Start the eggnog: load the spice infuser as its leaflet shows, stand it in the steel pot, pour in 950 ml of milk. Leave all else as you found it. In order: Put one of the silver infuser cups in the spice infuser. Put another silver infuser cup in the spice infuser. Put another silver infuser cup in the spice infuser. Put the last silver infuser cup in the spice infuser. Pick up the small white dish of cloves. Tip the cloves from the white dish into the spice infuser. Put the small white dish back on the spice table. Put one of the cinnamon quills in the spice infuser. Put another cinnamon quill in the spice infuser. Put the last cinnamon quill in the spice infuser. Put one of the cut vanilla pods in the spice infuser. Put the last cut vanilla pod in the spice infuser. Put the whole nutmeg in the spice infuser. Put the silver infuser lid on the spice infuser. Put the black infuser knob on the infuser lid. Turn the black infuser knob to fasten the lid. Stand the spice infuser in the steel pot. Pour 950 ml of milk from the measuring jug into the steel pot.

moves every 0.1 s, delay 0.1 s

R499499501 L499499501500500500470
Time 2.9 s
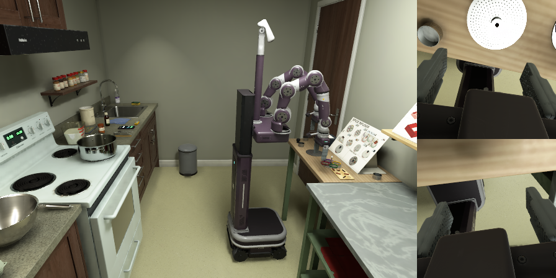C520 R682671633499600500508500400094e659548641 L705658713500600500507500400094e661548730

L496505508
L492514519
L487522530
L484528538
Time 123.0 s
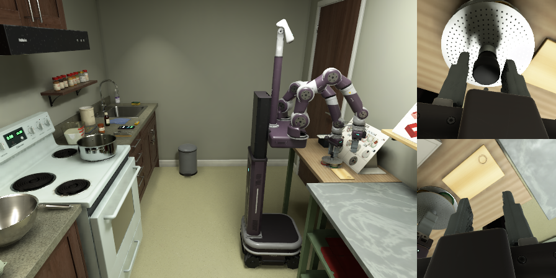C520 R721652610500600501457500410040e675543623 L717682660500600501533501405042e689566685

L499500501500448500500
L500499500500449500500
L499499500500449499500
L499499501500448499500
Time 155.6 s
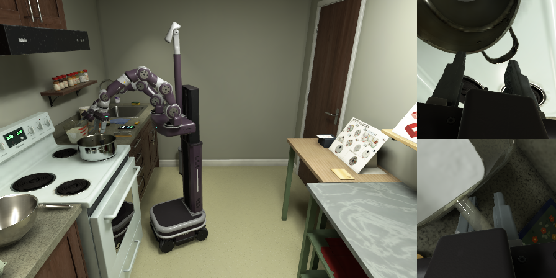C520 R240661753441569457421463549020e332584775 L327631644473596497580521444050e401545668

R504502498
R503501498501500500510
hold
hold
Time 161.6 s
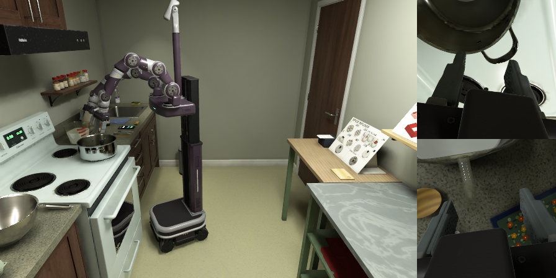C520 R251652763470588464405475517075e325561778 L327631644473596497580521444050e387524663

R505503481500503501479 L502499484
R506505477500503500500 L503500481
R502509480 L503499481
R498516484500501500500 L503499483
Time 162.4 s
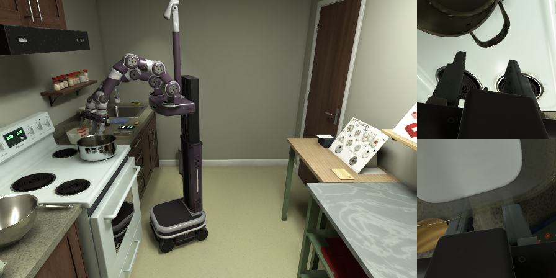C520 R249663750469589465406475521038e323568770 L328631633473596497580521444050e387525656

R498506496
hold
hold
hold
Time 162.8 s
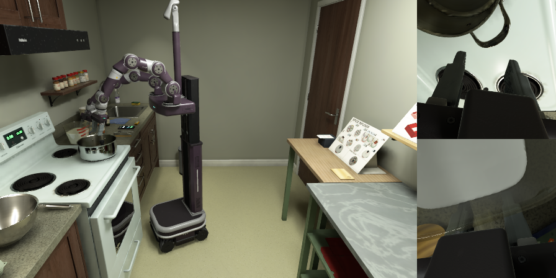C520 R248666749468589466406475521038e323573769 L328631633473596497580521444050e387525656

hold
hold
R501498498500500500462
hold
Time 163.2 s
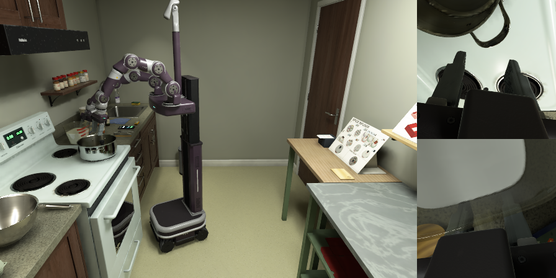C520 R248666749468589466406474521034e323573769 L328631633473596497580521444050e387525656

hold
hold
R502496499
R502490499
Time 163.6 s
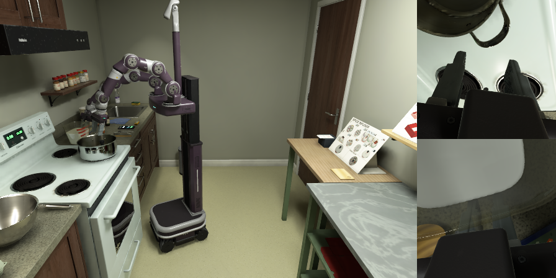C520 R248666749468589466406474521018e322573769 L328631633473596497580521444050e387525656

R501485499
R501480499
R501477499
R501476499
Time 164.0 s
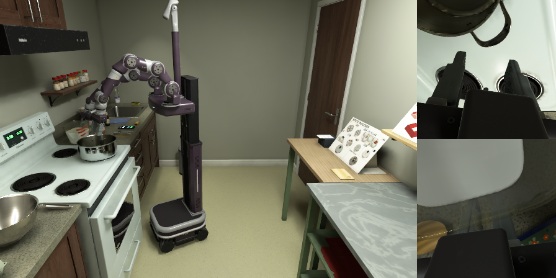C520 R248663748469590470405474519018e323568768 L327631632473596497580521444050e387525656

R502477501
R502484500
hold
hold
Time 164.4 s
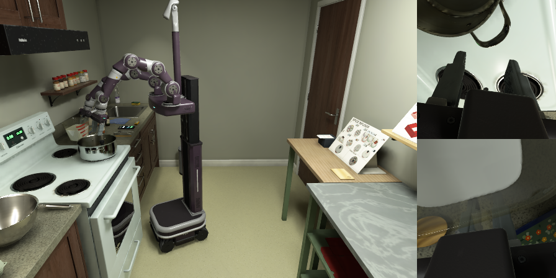C520 R249657749469590470406474520018e323563768 L328631633473596497580521444050e387525656

R501493499493500501500
hold
hold
R503492498
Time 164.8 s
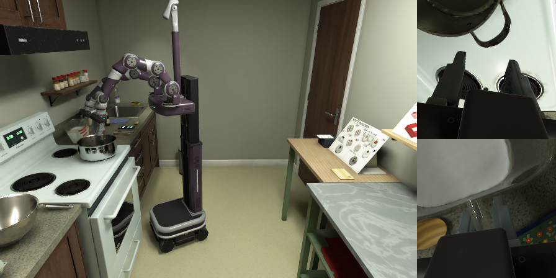C520 R248658749468589468406474520018e323564769 L328631633473596497580521444050e387525656

R503493498494500500500
hold
L503499500
R503493499494501500500
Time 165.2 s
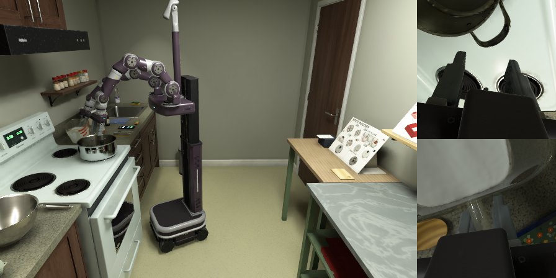C520 R248658749468589467406474520018e323564769 L328631633473596497580521444050e387525656

hold
hold
R503493499
R502493499494500500500
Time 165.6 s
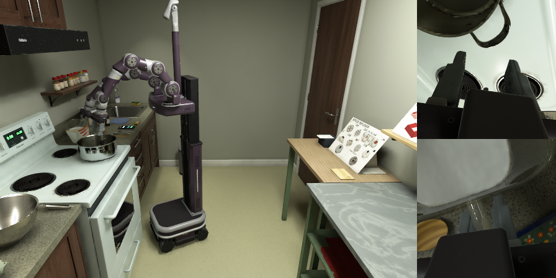C520 R248658749468589467406474521018e323564769 L328631633473596497580521444050e387525656

R502493499
hold
hold
hold
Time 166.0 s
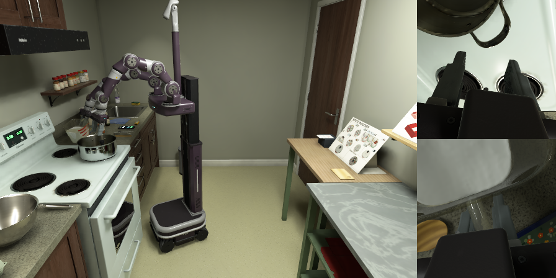C520 R248658749468588466406474522018e323564769 L328631633473596497580521444050e387525656

hold
hold
hold
hold
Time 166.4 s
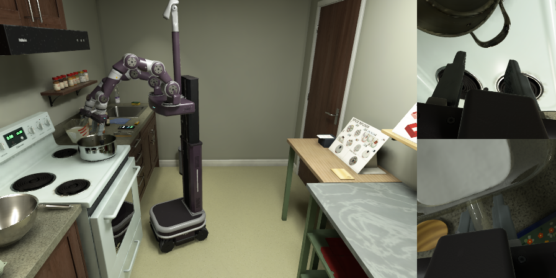C520 R248657749468588466406474522018e323564769 L328631633473596497580521444050e387525656

hold
hold
hold
hold
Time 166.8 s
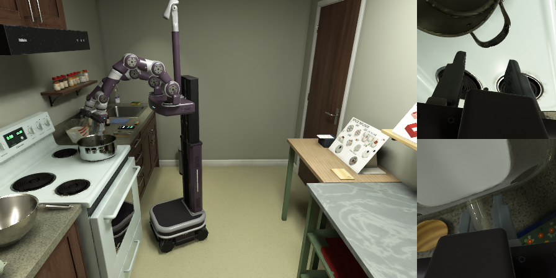C520 R248657749468588466406474522018e323564769 L328631633473596497580521444050e387525656

hold
hold
R503492498495499500500
R504489496495498500500
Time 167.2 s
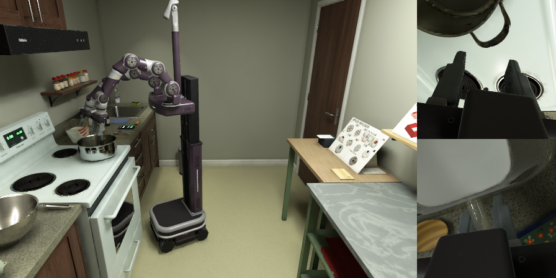C520 R248657749468588466406474521018e323564769 L328631633473596497580521444050e387525656

R505486493496497501500
R506483490496496501500
R507480487496495500500
R507477485496494500500
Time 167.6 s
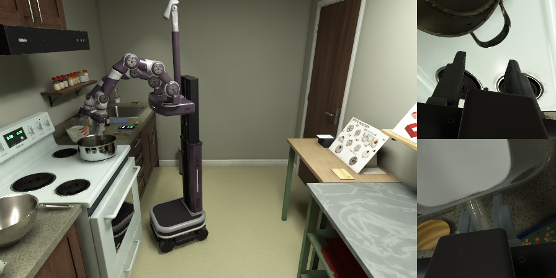C520 R249654745470589465405474515018e324561768 L328631633473596497580521444050e387525656

R508475483497492501500
R509472480497491501500
R511471479497490501500
R512469477497489501500
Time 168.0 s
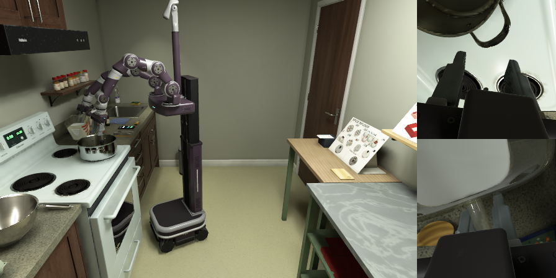C520 R252645738473589464404472502018e325554765 L328631633473596497580521444050e387525656

R513468475498489500500
R513466473498488501500
R515467472498488500500
R516468472498488500500
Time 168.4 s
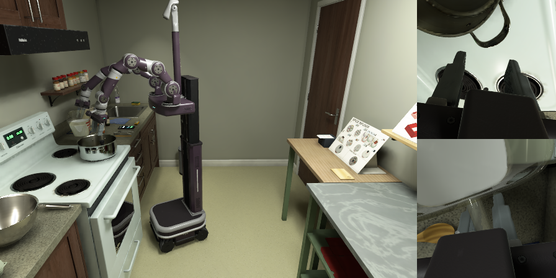C520 R257633727478590462406470482018e328546759 L328631633473596497580521444050e387525656

R517470472498488500500
R520473472499487498500
R519475473498488499500
R522481473498489499500
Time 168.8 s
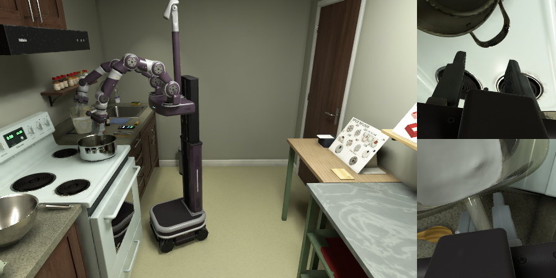C520 R263623714484591463412469463018e332538753 L328631633473596497580521444050e387525656

R522485475498490499500
R522489477498490498500
R521492481498491498500
R519494484498493498500
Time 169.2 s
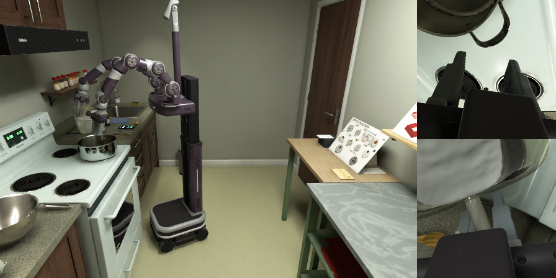C520 R272620704488592463420469448018e337534747 L328631632473596497580521444050e387525656

R517495487498494497500
R514496491498495497500
R510496494
R508495497498498495500
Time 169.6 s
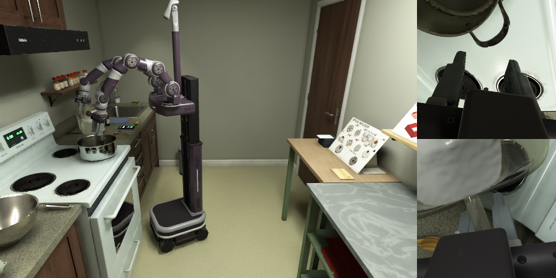C520 R277620698489593464426468441018e339533744 L328631632473596497580521444050e387525656

hold
hold
hold
R504494501498500496500
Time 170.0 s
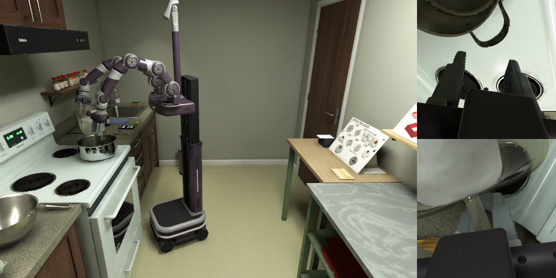C520 R278621697491593464426470440018e339533743 L328631632473596497580521444050e387525656

hold
hold
R503494501498501496500
hold
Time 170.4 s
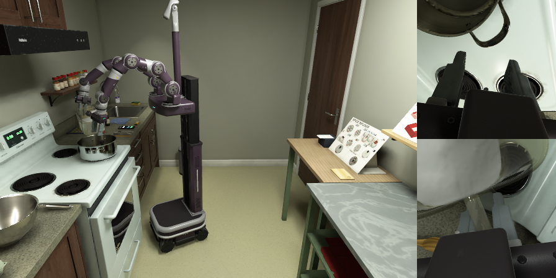C520 R278621697492593465426471440018e339533743 L328631632473596497580521444050e387525656

hold
hold
hold
R504493501497500496500
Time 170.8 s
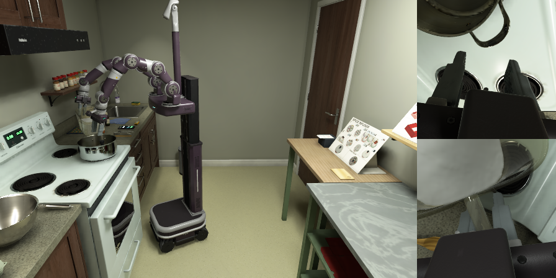C520 R278621697492594466425472440018e339533743 L328631632473596497580521444050e387525656

hold
R503494501
hold
hold
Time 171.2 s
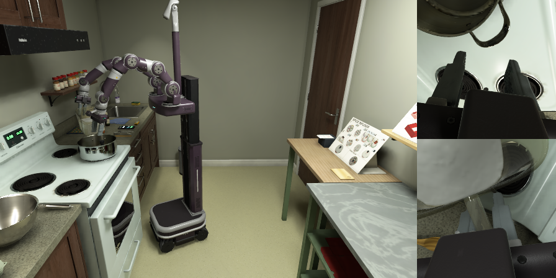C520 R278621697492594465425472440018e339534743 L328631632473596497580521444050e387525656

hold
hold
hold
hold
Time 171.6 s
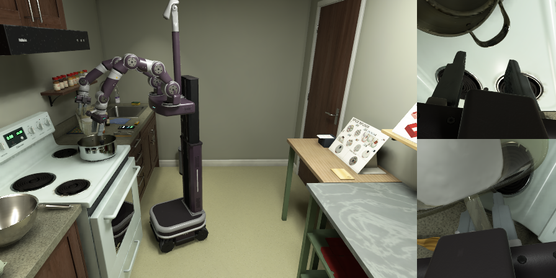C520 R278621697493594465425472440018e339534743 L328631632473596497580521444050e387525656

hold
hold
hold
hold
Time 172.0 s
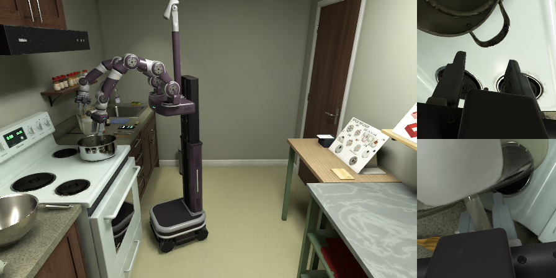C520 R278621697493594465425472440018e339534743 L328631632473596497580521444050e387525656

hold
hold
hold
hold
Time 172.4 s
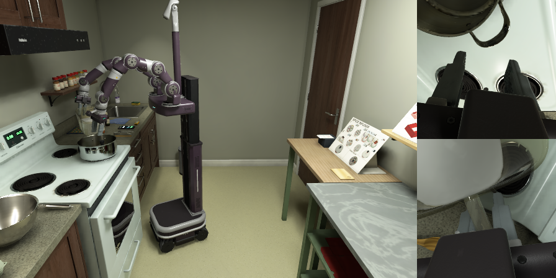C520 R278621697493594465425472440018e339534743 L328631632473596497580521444050e387525656

hold
hold
hold
R504494500498500497500
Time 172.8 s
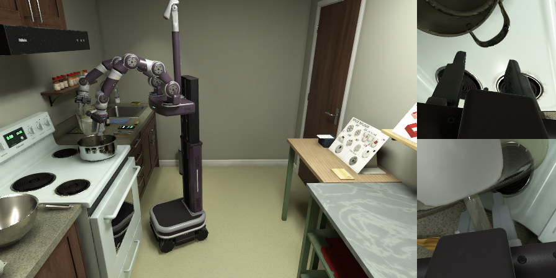C520 R278621697493594465425472440018e339534743 L328631632473596497580521444050e387525656

R505493499
R505492498498500498500
R506491497499500499500
R507492497500499499500
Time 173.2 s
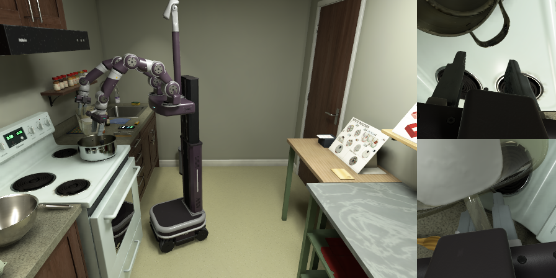C520 R278620696490594467426471439018e340533742 L328631632473596497580521444050e387525656

R507491496499499499500
R506491497499500500500
R505490498499500499500
R504489498499499499500
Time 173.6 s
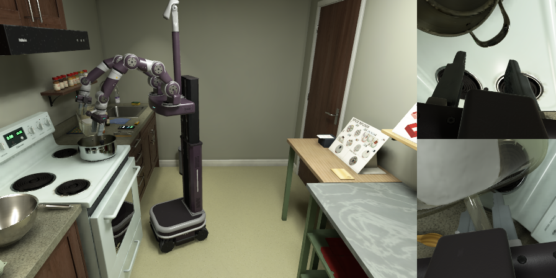C520 R279619695486594470428470437018e342531741 L328631632473596497580521444050e387525656

R504489497499499500500
R505490497499499500500
R505489498499500500500
R505489498500500500500
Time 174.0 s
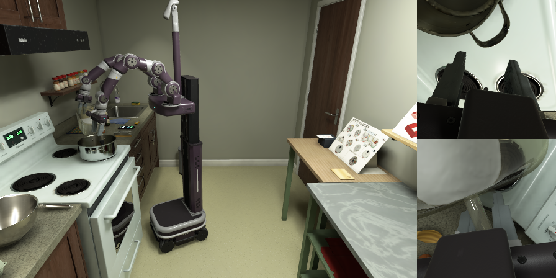C520 R280617693482594472430468436018e344529739 L328631632473596497580521444050e387525656

R505489498500499499500
R505490499499500500500
R505491499499500500500
R505491499500500499500
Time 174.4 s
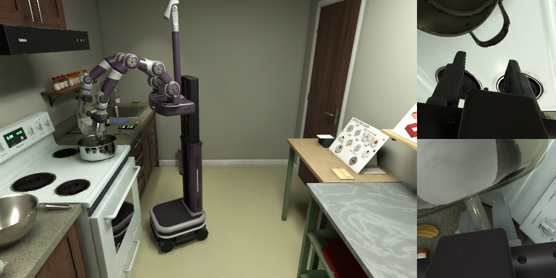C520 R280615692476594476432466435018e347527738 L328631632473596497580521444050e387525656

R505492499501500500500
R506492499500500500500
R506491499500500499500
R505491500501500500500
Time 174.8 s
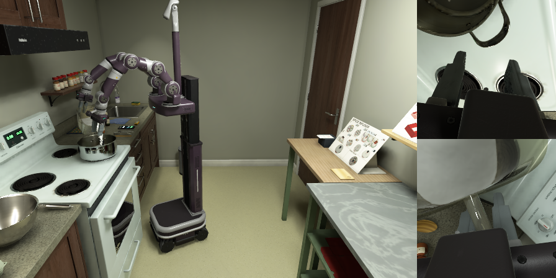C520 R281614691473594479434466433018e349526737 L328631632473596497580521444050e387525656

R506492499500500500500
R506493499500500499500
R506493499501500499500
R505493499500500500500
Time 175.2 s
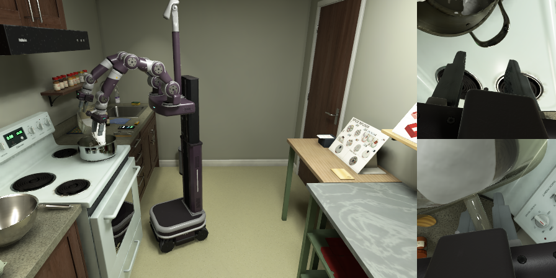C520 R282613691469594484435467431018e350525736 L328631632473596497580521444050e387525656

R506493499500500500500
R506492499501500500500
R506492498501500501500
R506493498501500500500
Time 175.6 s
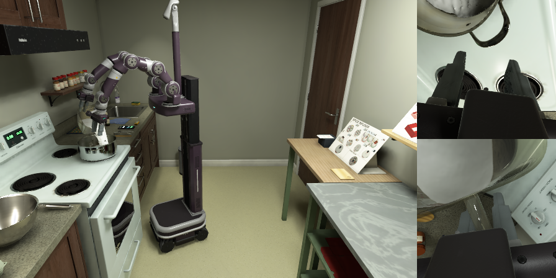C520 R283611690465593487437466430018e352524734 L328631632473596497580521444050e387525656

R506493499501500500500
R506493499501500501500
R507494498501500500500
R507494499501500500500
